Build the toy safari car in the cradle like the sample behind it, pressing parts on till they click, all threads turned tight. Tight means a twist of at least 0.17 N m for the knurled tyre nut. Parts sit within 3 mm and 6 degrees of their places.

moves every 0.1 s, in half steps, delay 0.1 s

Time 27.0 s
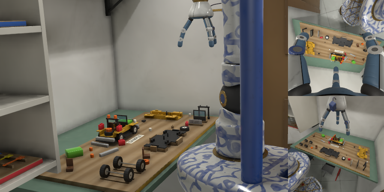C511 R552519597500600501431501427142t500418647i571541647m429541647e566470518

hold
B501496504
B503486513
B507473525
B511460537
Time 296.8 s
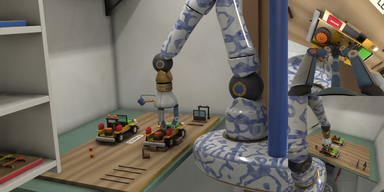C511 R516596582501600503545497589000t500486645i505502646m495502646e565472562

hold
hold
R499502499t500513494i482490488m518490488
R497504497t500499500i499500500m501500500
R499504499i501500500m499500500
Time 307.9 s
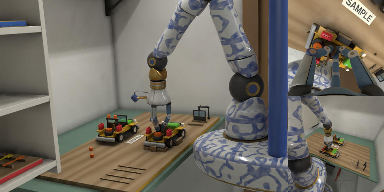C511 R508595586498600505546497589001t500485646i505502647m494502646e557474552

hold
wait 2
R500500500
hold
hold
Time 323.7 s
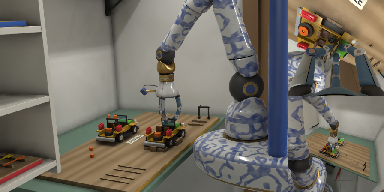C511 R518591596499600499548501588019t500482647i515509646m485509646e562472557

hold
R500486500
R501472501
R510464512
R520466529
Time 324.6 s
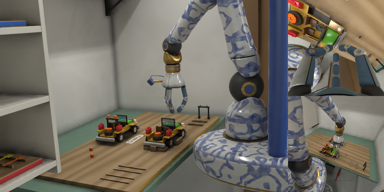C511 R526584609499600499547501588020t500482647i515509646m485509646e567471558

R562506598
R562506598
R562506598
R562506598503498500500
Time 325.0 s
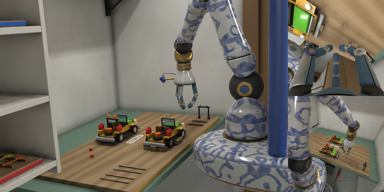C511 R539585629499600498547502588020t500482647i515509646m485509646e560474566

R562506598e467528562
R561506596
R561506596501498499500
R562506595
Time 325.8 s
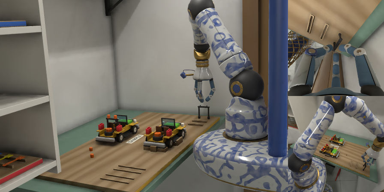C511 R563588667499600499545501589020t500482647i515509646m485509646e553488595

R506514508
hold
R499500499
hold
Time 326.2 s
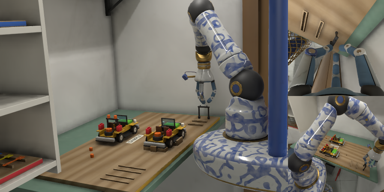C511 R564590669499600499546501589020t500482647i515509646m485509646e553490598

hold
hold
Rt500490500i497498500m503498500
hold
Ri497498500
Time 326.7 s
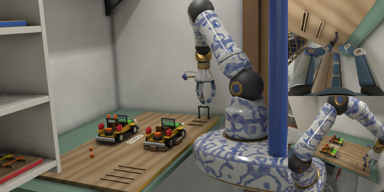C511 R564590669500600500546501589021t500477647i514508647m486508646e553490598

hold
hold
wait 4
R497510500501498501500
R496522499
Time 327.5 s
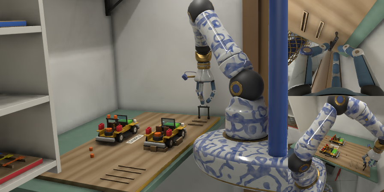C511 R564590669500600500546501589021t500472647i512507646m488507646e553490598

R496528499
R499526499501500499500
R500516500
hold
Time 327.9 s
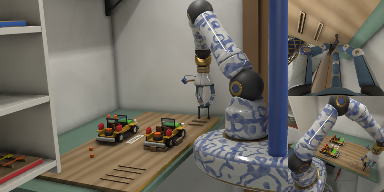C511 R563595669499600500545500589021t500472647i512507646m488507646e552492599

hold
hold
Rt500506500i496498500m504498500
hold
Rt500506500i496498500m504498500
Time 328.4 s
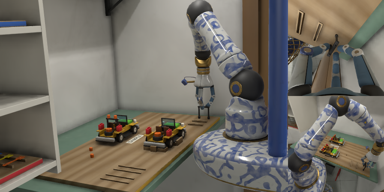C511 R563596669500600501545500589017t500475647i511506647m489506647e552492599

Rt500506500i496498500m504497500
Rt500506500i496498500m504497500
Rt500506500i496497500m504497500
Rt500503499i496498498m504498498
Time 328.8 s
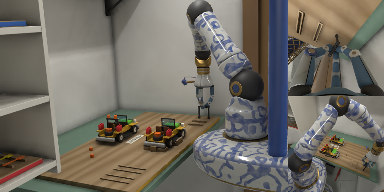C511 R563596669500600501545500589008t500481647i507504647m493504647e552492599

Rt500507496i491495494m509495494
Rt500511494i487492490m513492490
Ri487492490m513492490
R500494500t500512495i486492491m514492491
R500484500
R500470500
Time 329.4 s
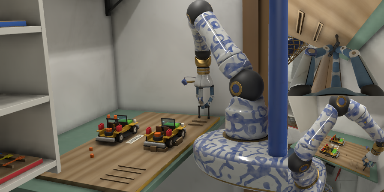C511 R563596669500600501545500589005t500482647i506503646m494503646e552492599

R500460500
R498446493
R491434481
R476440459
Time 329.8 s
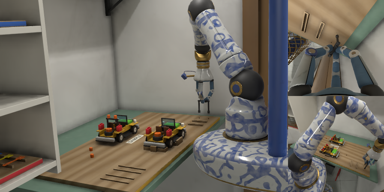C511 R563588669499600501545499589005t500482647i506504646m494504646e554488596

R459462435
R448480417
R445486409497502500500
R445488406
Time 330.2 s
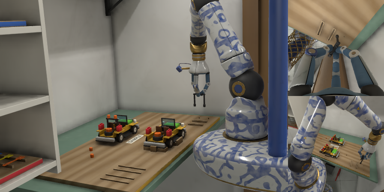C511 R555579656500600501545499590005t500482647i506504646m494504646e556480582

R445488406
R444488408
R442488406
R442488406
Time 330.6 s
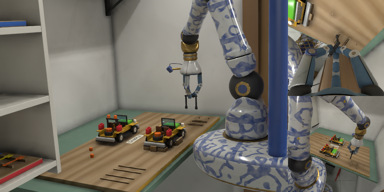C511 R544576636499600501545499589005t500482647i506504646m494504646e563473567

R444488408
R444488408497502500500
R444486408
R444486408
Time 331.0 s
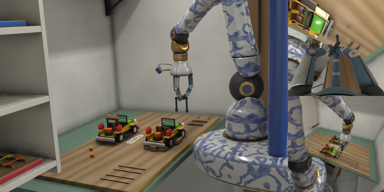C511 R532573617499600501546499589005t500482647i506504646m494504646e574470559

R444488408
R444488408
R444488408497502500500
R450504419
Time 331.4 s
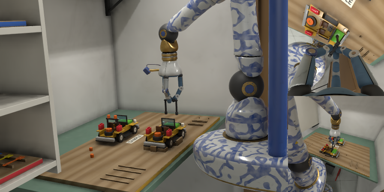C511 R520571597499600501546499589005t500482647i506504646m494504646e580470556

R458530434
R471544457
R488540481
R497526497
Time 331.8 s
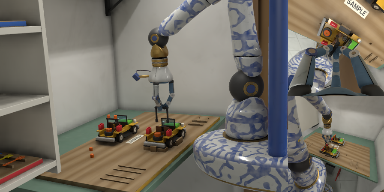C511 R512575582500600500547500588005t500482647i506504646m494504646e575470555

hold
hold
hold
hold
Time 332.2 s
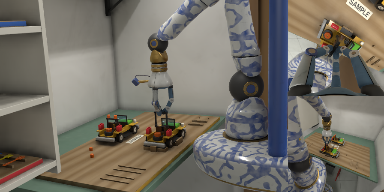C511 R511579582499600500547501588005t500482647i506504646m494504646e573470555

R500500500
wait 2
R499508499
R499516499501500499500
R496520499
R496520499503498500500
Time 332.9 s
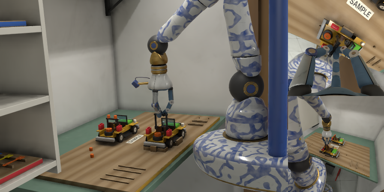C511 R511581582500600500547500588005t500482647i506504646m494504646e571470554

R497524500
R500526500500500500500
R500522500
R500518500
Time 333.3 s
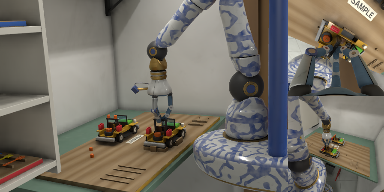C511 R510586582500600501546499589005t500482647i506504646m494504646e567471554

hold
hold
R500500500
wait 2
Rt500506498i493496496m507496496
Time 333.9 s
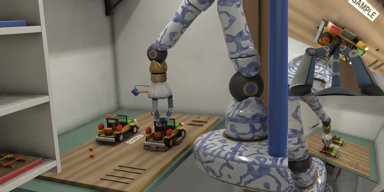C511 R510588582500600501546499589006t500482647i506504646m494504646e565471554

Rt500500499i499500500m501500500
Rt500499500i501500500m499500500
Rt500499500i501501500m499501500
Rt500498499i502501499m498501499
Rt500498499i502501499m498501499
Rt500491500i511506500m489506500
Rt500493500i512506500m488506500
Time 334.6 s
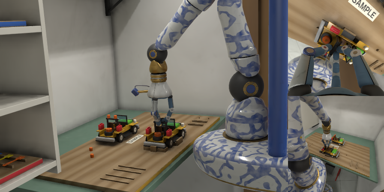C511 R510588582500600501546499589012t500479646i508505646m492505646e565471554

Rt500496501
Rt500502500
Rt500504500
Rt500504500m499501501
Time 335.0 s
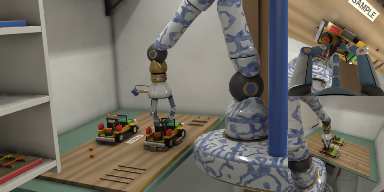C511 R510588582500600501546499589031t500474647i519511646m481511646e565471554

hold
hold
hold
hold
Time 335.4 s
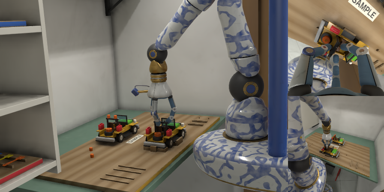C511 R510588582500600501546499589030t500477647i520511646m480512647e565471554

R500490500
R500482500
R500478500
R500478500
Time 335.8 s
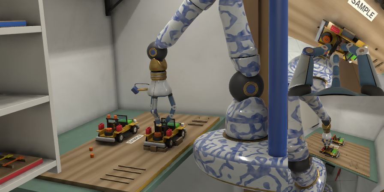C511 R510586582500600501546499589030t500477647i520511646m480512647e567471554

hold
hold
hold
Rt500510500i490495501m509495500
Rt500515500i487493501m513492500
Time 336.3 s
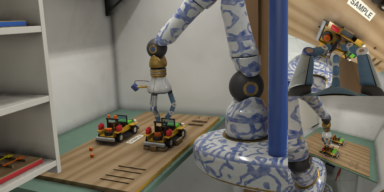C511 R510583582500600501546499589030t500477647i520511646m480512647e569471554

hold
Ri493496499
hold
hold
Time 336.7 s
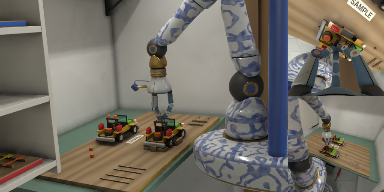C511 R510583582500600501546499589003t500491647i508505647m491505647e569471554

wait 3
R498504496
R498510493500500503500
R498518493
R500522497
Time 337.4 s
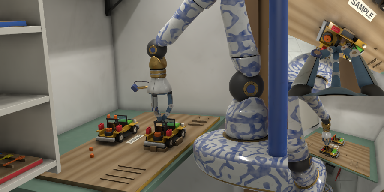C511 R510584581499600501546500589002t500492647i508505647m492504647e568471554

R500526500i499500500m501501500
R500530500
R499530499t500501499i498501501m501503502
R499530499t500502499i498501502m502504503
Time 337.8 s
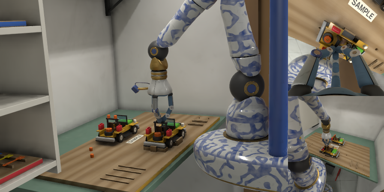C511 R510585581498600501546500589001t500491647i507504646m492503645e567471554

Rt500503499i498502503
Rt500504498m503506504
hold
R500526497t500501499i500501500m501502500
R498518496i501502500m501503500
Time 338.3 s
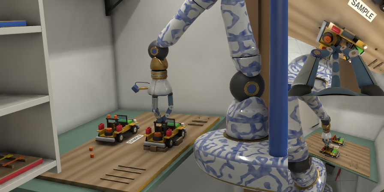C511 R510585581498600501547500589000t500491647i507503647m493503647e568471554

R497502497t500501500i501502499m501504499
R499484499i500502499m501504500
R500478500i500501500
R503478500i499499500m500499500
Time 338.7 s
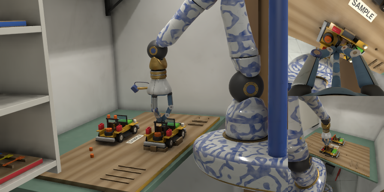C511 R510584581499600501546500589002t500492647i508505646m493506646e569471554

R500488500m500498500
Rm500497500
Ri499499500
hold
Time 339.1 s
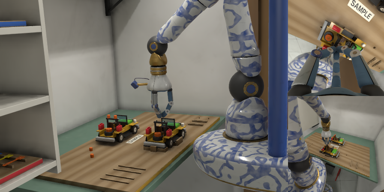C511 R510581581499600501546500589002t500492647i508505647m492505647e571470554

hold
R499488499t500494500i504502500m496502500
R490478499t500489500i509505500m491505500
R466488499t500489500i510505500m490505500
R438510497
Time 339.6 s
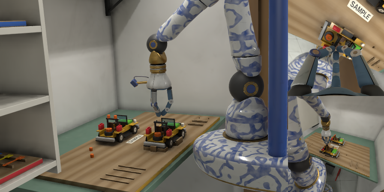C511 R509579580499600501546500589009t500487647i510506647m490506646e572470554

R411528494i504502500m496502500e403522487
R399538492
R393540492
R392542493499500501500
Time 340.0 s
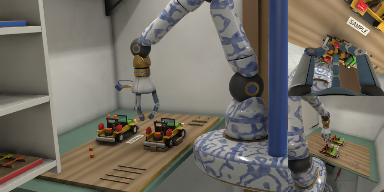C511 R493583579500600500546500589024t500480647i517510647m482510647e554474552

R391542492499498501500
R391542492
R392540493
R395540493
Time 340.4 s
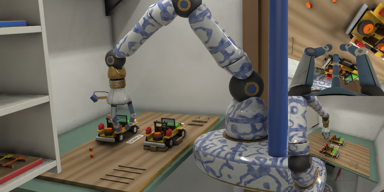C511 R470592577500600500546500589025t500480647i518510647m482510647e533485551

R399538492
R409536493
R433526496
R457516499499500501500
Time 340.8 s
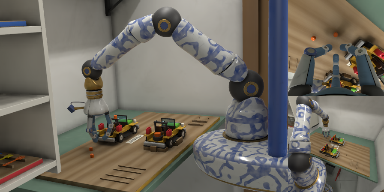C511 R449600575500600500546500589025t500480647i518510647m482510647e517500551

R480506501
hold
hold
hold
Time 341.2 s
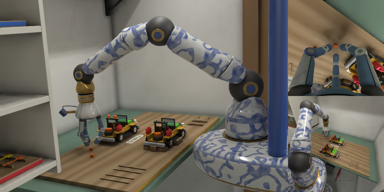C511 R444602575500600499546501589025t500480647i518510647m482510647e513505552

hold
R500512497503498503500
R500522497
R499526499
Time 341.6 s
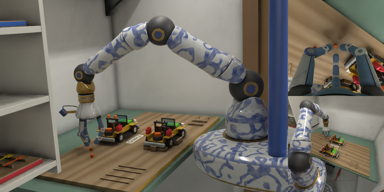C511 R444603575499600500545501589025t500480647i518510647m482510647e514505552

R497524500501500501500
R500516500
R501506499
hold
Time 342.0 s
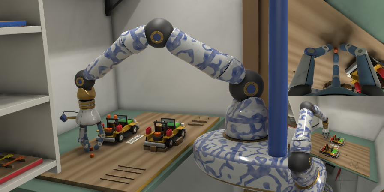C511 R443608574498600501545500589025t500480647i518510647m482510647e512506551

hold
Rt500506500i495498500m504498500
hold
Rt500506500i495497500m504498500
Rt500506500i495497500m504498500
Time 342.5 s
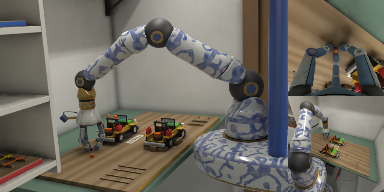C511 R443608574498600501545500589018t500484647i515509647m484509647e512506551

Rt500506500i496497500m504498500
Rt500506500i495497500m504498500
Rt500502499i498499499m501499499
Rt500504497i494496496m505497497
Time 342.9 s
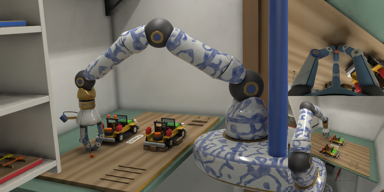C511 R443608574498600501545500589010t500489648i511507647m488507647e512506551

Rt500508495i490494493m510494494
Rt500509495i488493493m512493493
R500494500i489494494
R500484500
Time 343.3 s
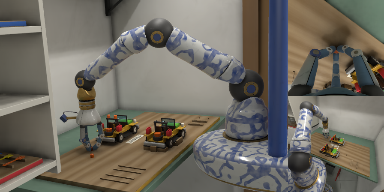C511 R443608574498600501545500589007t500490646i510506646m488507646e512506551

R510472501
R527464503
R548460506
R570462510499502499500
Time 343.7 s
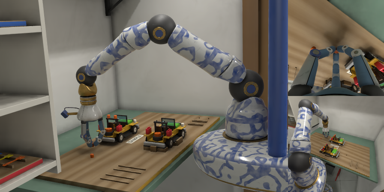C511 R446603575498600501545500589007t500490646i510506646m488507646e515502551

R585464511
R594466510
R597464510
R598464511
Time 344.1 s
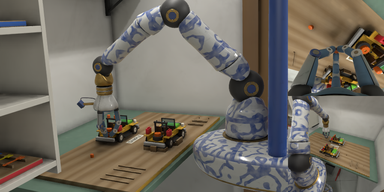C511 R462595577498600500545501589007t500490646i510506646m488507646e528490551

R600464510499502499500
R600464510
R598462511498502496500
R597464510
